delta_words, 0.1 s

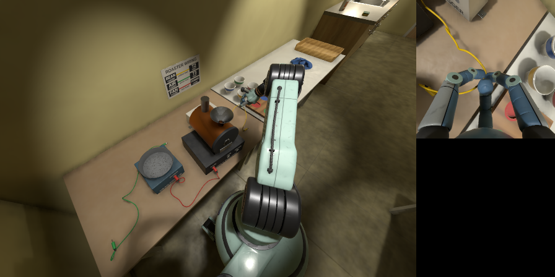R 228 669 758, -47 85 25, 56 6 83, 8, tips 0 -9 143, 1 6 143, 18 -10 95. Base. Camera 772, 0 82 58, 100 0 0

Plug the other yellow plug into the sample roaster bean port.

R right 9 down 28 away 1 cw 2 close 8t500506497i500494499m500500500 B500500500
